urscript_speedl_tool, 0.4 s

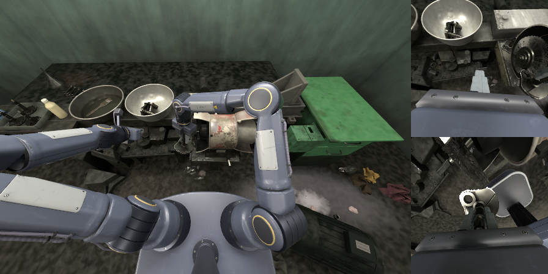R -109 609 393, -8 98 -17, 84 -2 -54, 24. L -324 553 408, 12 74 66, 98 -1 -18, 0. Base. Head 0 56. Camera 849, 0 83 56, 100 0 0

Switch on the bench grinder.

speedl(in_tool([0.002, 0.010, 0.001, 0.00, 0.00, 0.00]), a=5) # right
rq_move(255) # right
speedl(in_tool([0.000, 0.000, 0.000, 0.00, 0.00, 0.00]), a=5) # left
rq_move(255) # left
set_base([0.000, 0.000, 0.000])
set_head([0.00, 0.00])
